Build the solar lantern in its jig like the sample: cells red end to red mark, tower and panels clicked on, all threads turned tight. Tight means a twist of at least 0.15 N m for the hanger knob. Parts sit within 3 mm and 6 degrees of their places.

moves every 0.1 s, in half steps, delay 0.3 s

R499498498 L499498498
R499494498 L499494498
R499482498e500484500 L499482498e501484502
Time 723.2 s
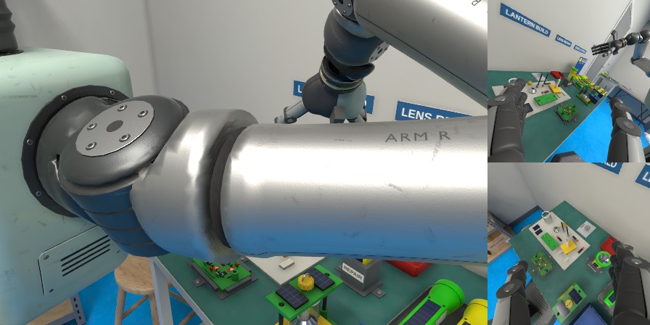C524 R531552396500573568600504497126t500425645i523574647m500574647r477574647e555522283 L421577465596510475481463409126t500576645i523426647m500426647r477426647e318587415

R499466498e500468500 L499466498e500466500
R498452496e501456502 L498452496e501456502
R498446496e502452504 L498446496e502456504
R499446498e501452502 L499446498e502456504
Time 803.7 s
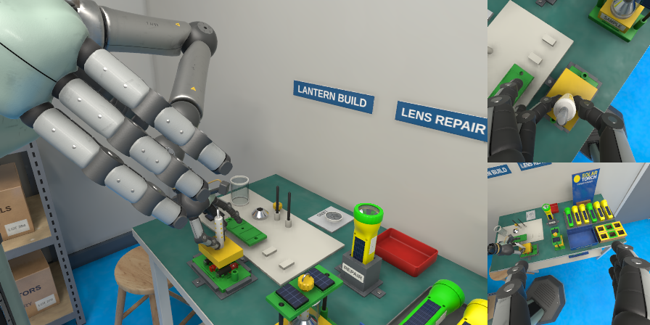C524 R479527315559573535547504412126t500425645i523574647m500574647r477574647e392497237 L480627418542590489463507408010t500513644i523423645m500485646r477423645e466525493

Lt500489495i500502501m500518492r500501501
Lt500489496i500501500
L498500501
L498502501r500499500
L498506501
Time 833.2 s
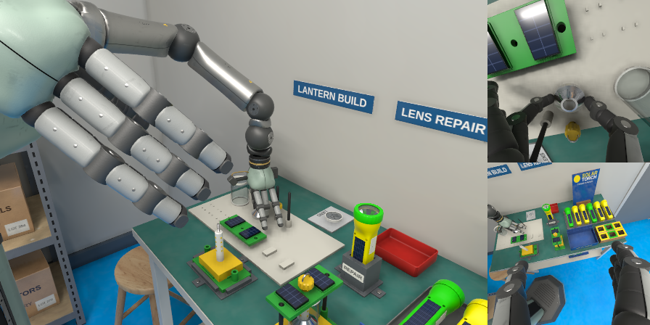C524 R479527315559573535547504412126t500425645i523574647m500574647r477574647e392497237 L507641476501600498470502595044t500533645i523400631m500471646r477401632e454525505

Li500507505r500507505
Li500507505r500507504
L498496501i500507504r500504503
L498492501i500507504r500505503
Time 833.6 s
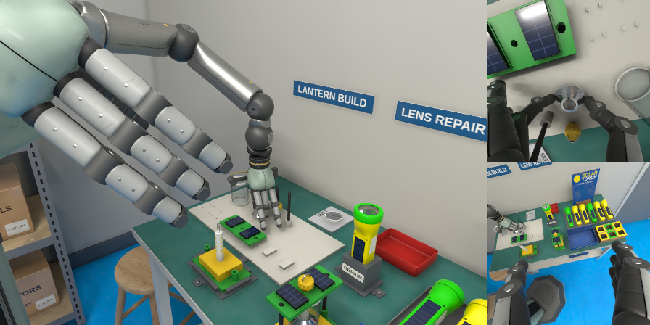C524 R479527315559573535547504412126t500425645i523574647m500574647r477574647e392497237 L507641476501600498470502595044t500533645i523406637m500471646r477408638e454525505

L500486500i500506503r500505503
L498482501i500506503r500502501
L497486499i500506503r500502501
hold
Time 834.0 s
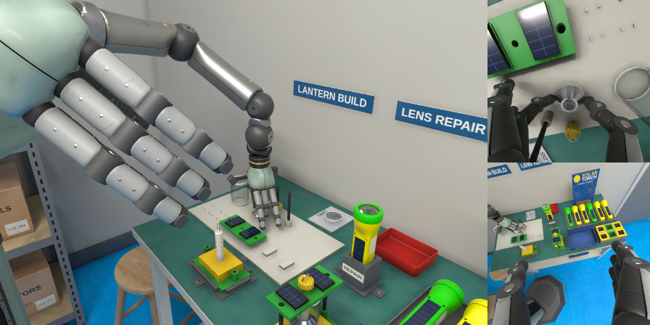C524 R479527315559573535547504412126t500425645i523574647m500574647r477574647e392497237 L507640477501600498470502595044t500533645i523415642m500471646r477414642e454524506

Li500504502r500502501
hold
L497496499
L496482496502506495500
L492466488504514489500r500502501
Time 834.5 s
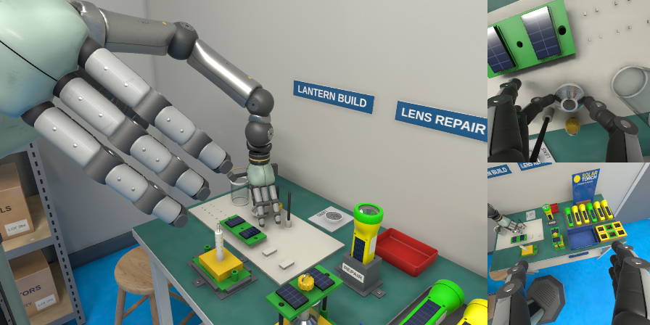C524 R479527315559573535547504412126t500425645i523574647m500574647r477574647e392497237 L507639476501600498470502595044t500533645i523421645m500471646r477417643e453524506

L485456474508528480500
L477452458513540471500
L472454447517550467500
L470458444520554468500
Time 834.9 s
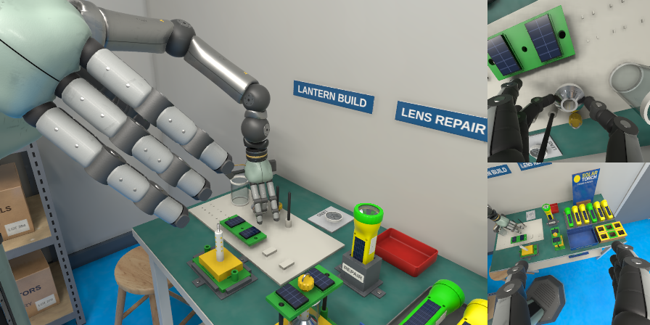C524 R479527315559573535547504412126t500425645i523574647m500574647r477574647e392497237 L506633474509600501481501598044t500533645i523422645m500471646r477418644e449521510

L471462441520558472500
L472466443522560476500
L472468443522562482500
L472468443525564488500e515496490
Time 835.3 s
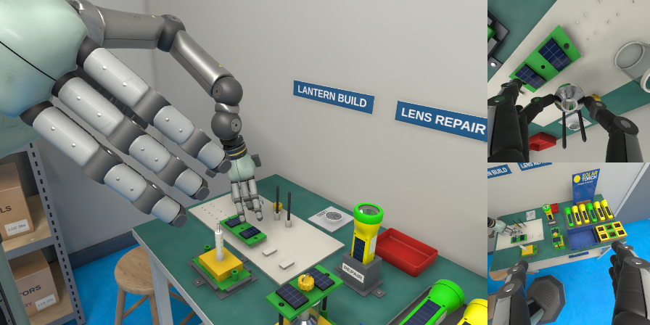C524 R478527315559573535547504412126t500425645i523574647m500574647r477574647e392497237 L500624462533594506519487597044t500533645i523422645m500471646r477418644e443519514

L472468443525564497500e530492483
L473468442523564502500e536490478
L474470444521564510500
L474472444520564517500
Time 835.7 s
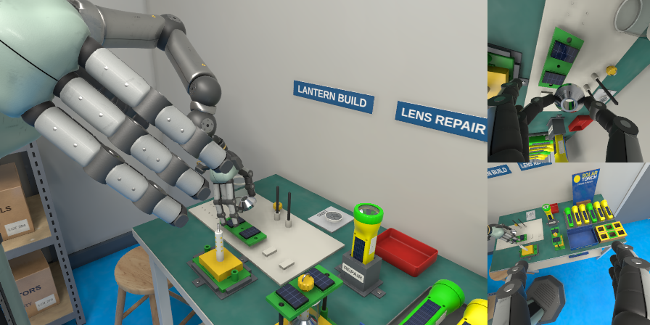C524 R479527315559573535547504412126t500425645i523574647m500574647r477574647e392497237 L495617449544590504559468574044t500533645i523422645m500471646r477418644e446518512

L475470441519562524500
L474472439519560529500
L474474439514556533500
L473478435511556537500e567464429
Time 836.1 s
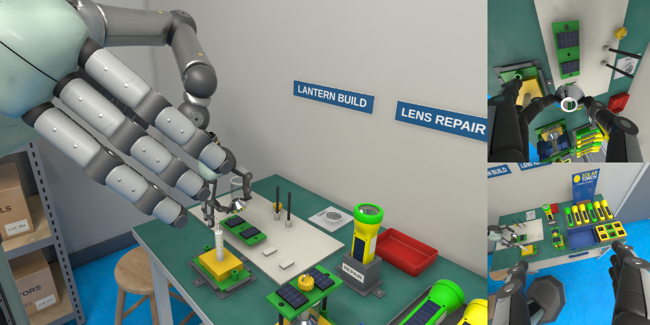C524 R479527315559573535547504412126t500425645i523574647m500574647r477574647e392497237 L489611436534594498589468532044t500533645i523422645m500471646r477418644e456515505

L474490435511550537500e569462414
L476508443509542531500e560478414
L484526463505526520500e540506445
L491538487502510508500e517520471
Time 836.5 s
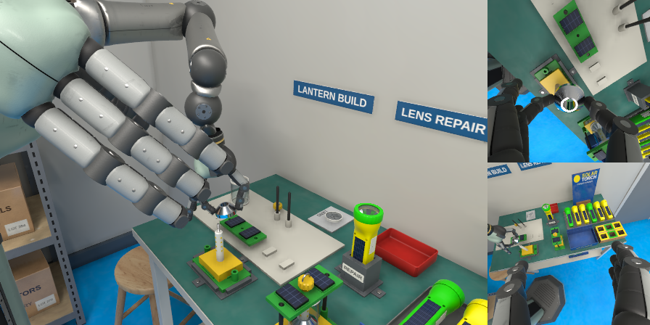C524 R479527315559573535547504412126t500425645i523574647m500574647r477574647e392497237 L483607422508600499599492490044t500533645i523422645m500471646r477418644e470509489

L496528502
hold
L497500504
hold
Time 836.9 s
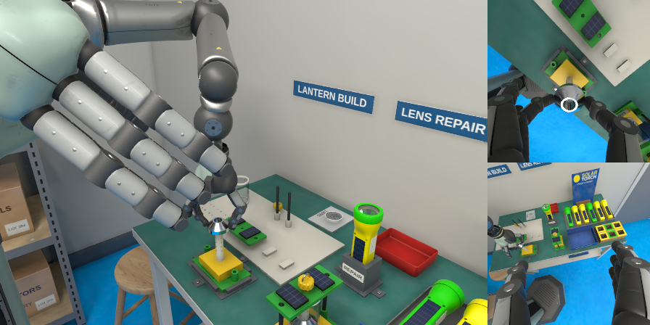C524 R479527315559573535547504412126t500425645i523574647m500574647r477574647e392497237 L481613417499600502597501478044t500533645i523422645m500471646r477418644e475511482

hold
L499500503498500501500
L499504503
L497510504498500501500
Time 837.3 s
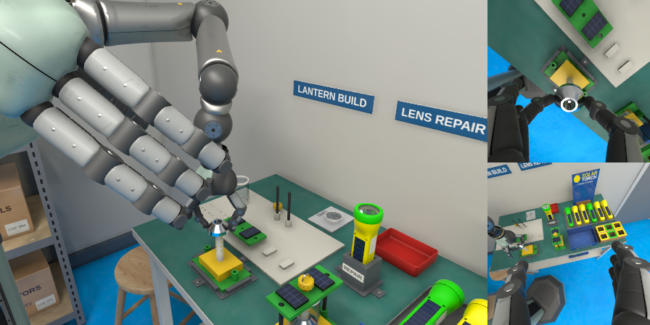C524 R479527315559573535547504412126t500425645i523574647m500574647r477574647e392497237 L481613418499600501598501478044t500533645i523422645m500471646r477418644e475511482

L496516502
L498528501
L498542501
L498556501
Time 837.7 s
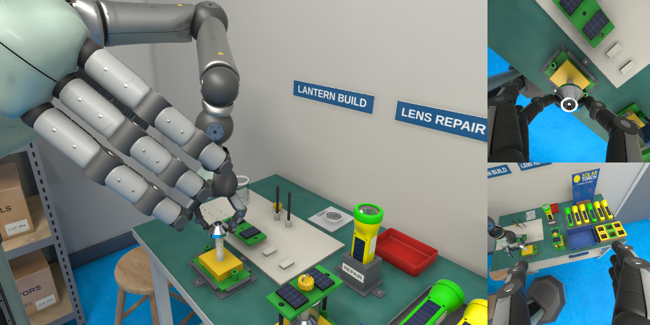C524 R479527315559573535547504412126t500425645i523574647m500574647r477574647e392497237 L481616418498600500598502478044t500533645i523422645m500471646r477418644e475512483

L498562501
L498556501
L498546501
L498530501
